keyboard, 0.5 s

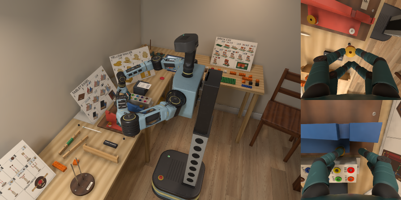R -214 1149 1411, 0 100 1, -94 -1 35, 33, tips 18 -24 131, 19 25 131, -19 50 131, -19 -50 131. L -167 1071 1029, 1 100 0, 99 -1 -10, 19, tips 19 17 130, 19 -19 130, -19 -3 130, -19 6 130. Base. Camera 1212, 1 64 77, 100 -1 0

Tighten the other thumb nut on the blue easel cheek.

R> d10 f8 s4 i12 q21 l2 middle 0 -17 0 ring 0 17 0 L> x15
